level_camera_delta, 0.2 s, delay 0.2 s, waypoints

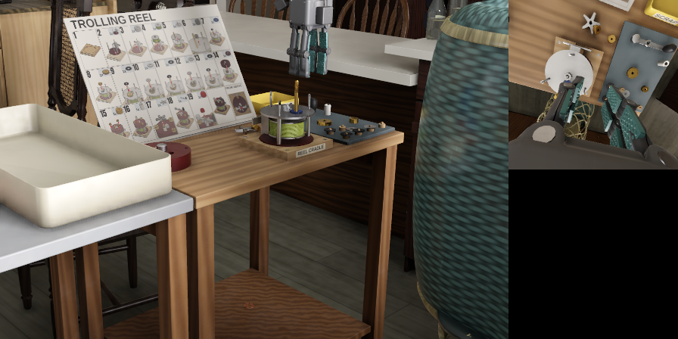R 119 305 1570, -1 100 0, 73 1 69, 43. Camera 473, 0 33 95, 100 -1 0

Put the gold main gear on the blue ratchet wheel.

R547606603500500499500
